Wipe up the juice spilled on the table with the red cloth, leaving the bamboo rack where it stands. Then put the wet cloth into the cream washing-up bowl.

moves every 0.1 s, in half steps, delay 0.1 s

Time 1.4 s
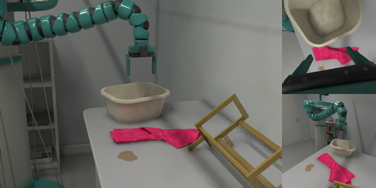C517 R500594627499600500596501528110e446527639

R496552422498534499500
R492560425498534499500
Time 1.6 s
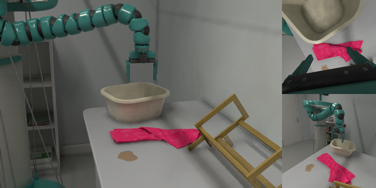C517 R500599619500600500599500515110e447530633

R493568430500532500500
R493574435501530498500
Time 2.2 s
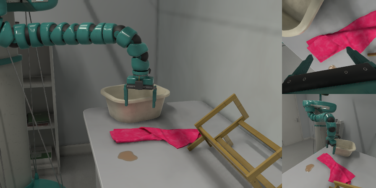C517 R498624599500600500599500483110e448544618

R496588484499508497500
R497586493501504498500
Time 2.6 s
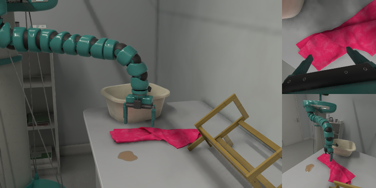C517 R498645594499600500597501477110e449561611

R498538503
R500514504
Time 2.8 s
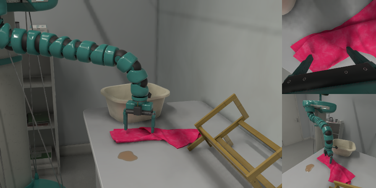C517 R498650594499600500597501478110e448566610

hold
hold
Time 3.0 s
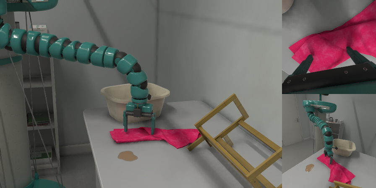C517 R498650595500600500598500478110e448566610

hold
hold
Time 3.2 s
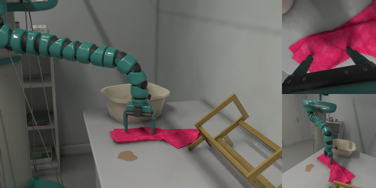C517 R498650595500600500598500478110e448566610

hold
R498496503
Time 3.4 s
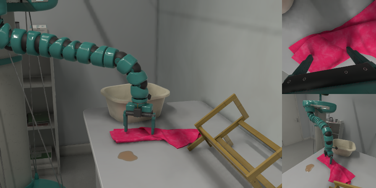C517 R498650595500600500598500478110e448566610

hold
R498496503
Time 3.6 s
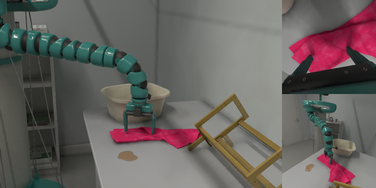C517 R498650595500600500598500478110e448565611

hold
hold
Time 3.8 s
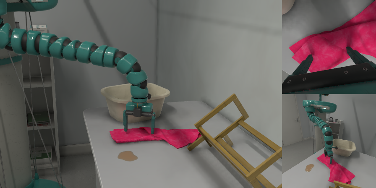C517 R498650595500600500598500478110e448565611

R496500502
R497504501
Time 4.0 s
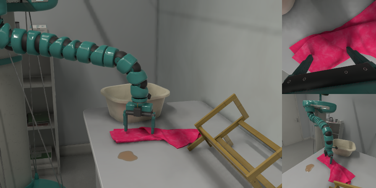C517 R498650595500600500598500478110e448565611

R499508502
R497510501
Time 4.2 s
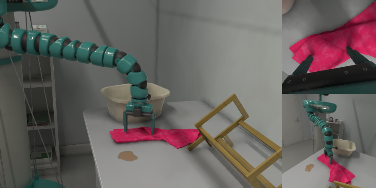C517 R498651595500600500598500478110e448566611

R497510501
R497508501
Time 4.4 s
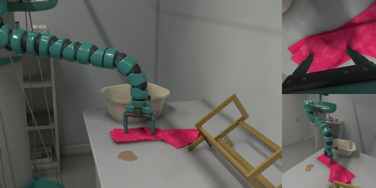C517 R498652595500600500598500478110e448567610

R499510502
R499510502
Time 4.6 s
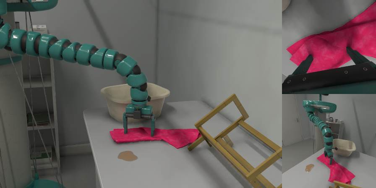C517 R498653595500600500598500478110e448568610

R497512501
R497498501
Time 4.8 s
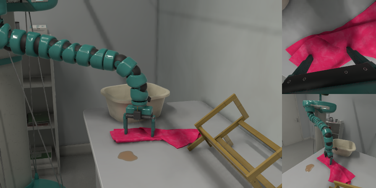C517 R498653595501600500598500478110e448569610

hold
hold
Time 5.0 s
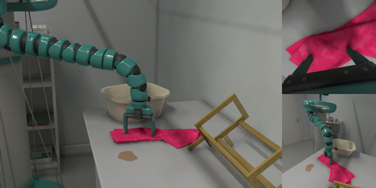C517 R498653595501600500598499478110e448568610

R496500502
hold
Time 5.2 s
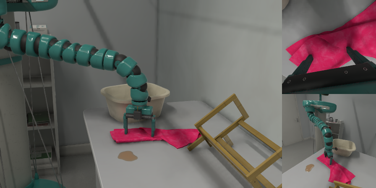C517 R498653595500600500598500478110e448568610

hold
R496502502
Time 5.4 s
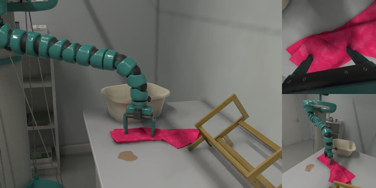C517 R498653595500600500598500478110e448568610

R496504502
hold
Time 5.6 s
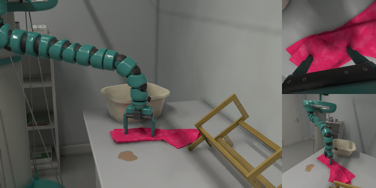C517 R498653595501600500598500478110e448568610

hold
R496502502499502502490
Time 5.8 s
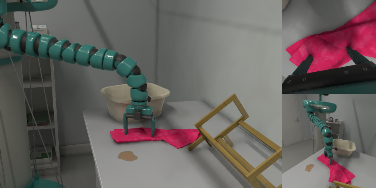C517 R498653595501600500598499478110e448569610

R496502502499502502490
R496502502500500500490
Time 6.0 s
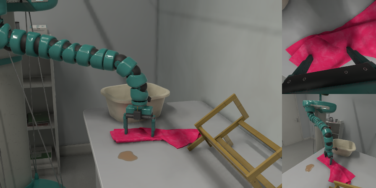C517 R498653595500600500597500477110e448569610

hold
R495502504499500502490
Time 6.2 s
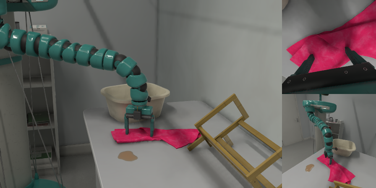C517 R498653595501600500597499477100e448568610

R495502501499500502490
R495502501501500503490
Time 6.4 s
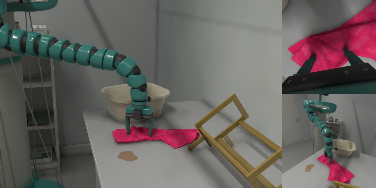C517 R498653595501600500597499477091e448568611

R496502502502500501490
R496504502500500500490
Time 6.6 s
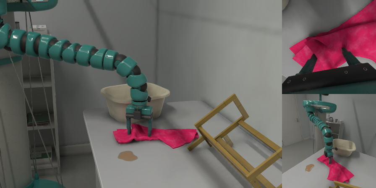C517 R498653595501600500597499477081e448569610

R496502502499500502490
R495502501499500502490
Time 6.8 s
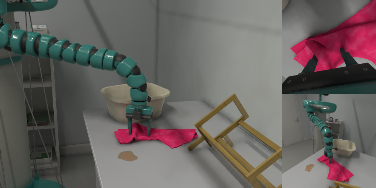C517 R498653595501600500597499477071e448569610

R495504501500500500490
R495502504502500501490
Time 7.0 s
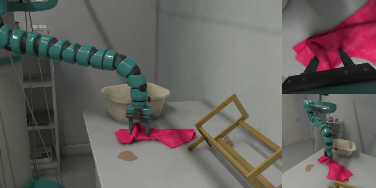C517 R498653595501600500597499477061e448569611

R496502502501500503490
R497504501499500502490
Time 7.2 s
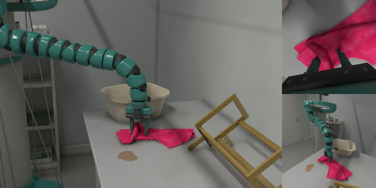C517 R498653595500600500597500477051e448569610

R496502502500500500490
R495502504500500500490
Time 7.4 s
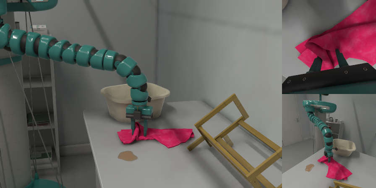C517 R498653595501600500597499477041e448569610

R496502502499498502490
R496502500499500502490
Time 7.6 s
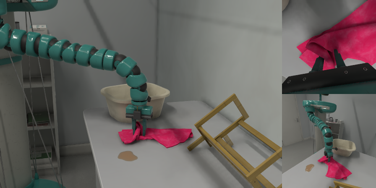C517 R498653595501600500597499478032e448569610

R496504500500500500490
R496502502502500501490
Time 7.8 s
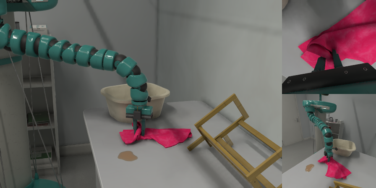C517 R498653595501600500597499477022e448569611

R496502502501500503490
R496504502499500502493
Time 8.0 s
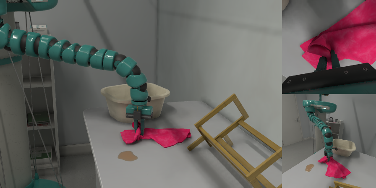C517 R498653595500600500597500477014e448569610

R496504502500500500493
R495500501500500500494
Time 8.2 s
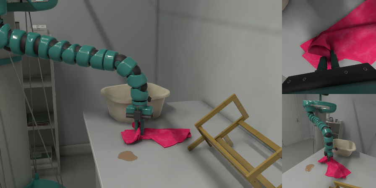C517 R498653595500600500597500477011e448569610

R495478497500500500494e501474503
R494450494498500499495e500452512
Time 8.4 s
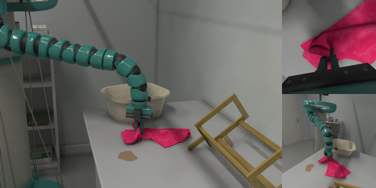C517 R498652595501600500597499477010e448567611

R495420492499500497500
R493404489
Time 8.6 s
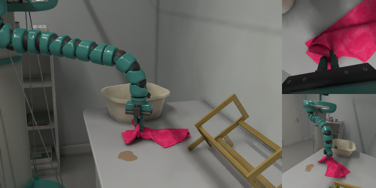C517 R498644593502600500597498477010e447559612

R492400479498500496500
R494402468496500495500
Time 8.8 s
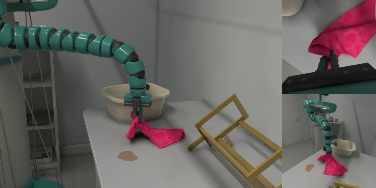C517 R497633591504600500597496477010e446551613

R486418449495500492500
R482434430494500487500
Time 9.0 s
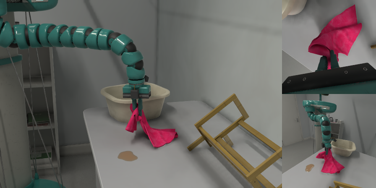C517 R496624586507600498597493477010e443546612

R475466414493500484500
R473500411492500483500
